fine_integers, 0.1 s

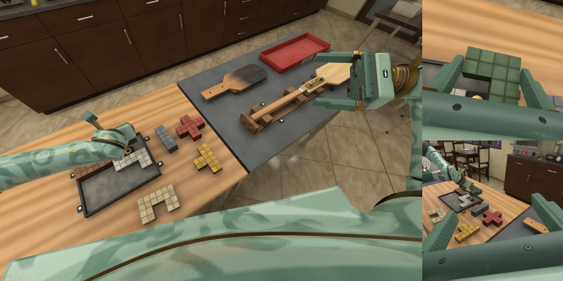R 367 -323 339, 42 90 -12, 89 -38 27, 110. L 503 254 95, 71 26 -65, 34 -94 -1, 82. Base. Camera 120 -14 576, 50 -10 -86, -20 -98 0
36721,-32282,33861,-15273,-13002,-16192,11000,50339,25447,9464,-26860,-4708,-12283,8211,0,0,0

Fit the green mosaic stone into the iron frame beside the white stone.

36670,-32248,33870,-15267,-13006,-16202,11000,49710,24304,8775,-26718,-5028,-12204,6673,10,0,-4
